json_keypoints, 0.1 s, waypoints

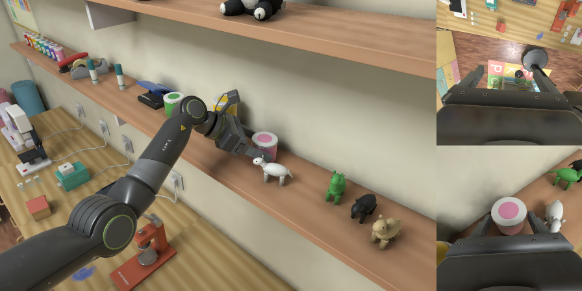R 850 -282 594, 62 -56 -55, -67 -74 0, 80. L 396 564 770, 0 0 -100, 0 -100 0, 110. Camera 320 -597 1034, 62 53 -58, 64 -77 -3
{"right": {"points": [775.9, -214.4, 660.0, 884.0, -244.8, 594.3, 816.6, -319.0, 594.2]}, "left": {"points": [395.9, 563.9, 890.0, 395.7, 498.7, 770.0, 395.7, 628.7, 769.9]}}

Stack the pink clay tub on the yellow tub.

{"right": {"points": [782.2, -218.5, 657.3, 884.2, -255.9, 592.3, 830.7, -315.7, 592.3]}, "left": {"points": [395.5, 564.0, 890.0, 395.4, 498.9, 770.0, 395.4, 628.9, 769.9]}}
